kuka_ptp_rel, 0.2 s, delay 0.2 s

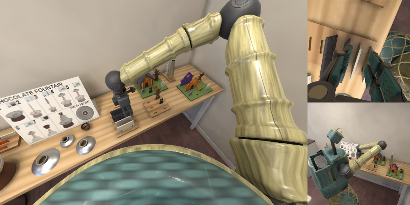R joints 112 10 67 119 102 65 163, 504 151 150, 1 -2 -100, -88 -47 0, 36. Torso joints 673. Base. Head -1 51. Camera 126 -2 696, 63 -1 -78, -2 -100 0

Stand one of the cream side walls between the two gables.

PTP_REL {A1 -0.54, A2 -1.08, A3 -0.48, A4 -0.33, A5 -0.73, A6 -0.56, A7 0.88}
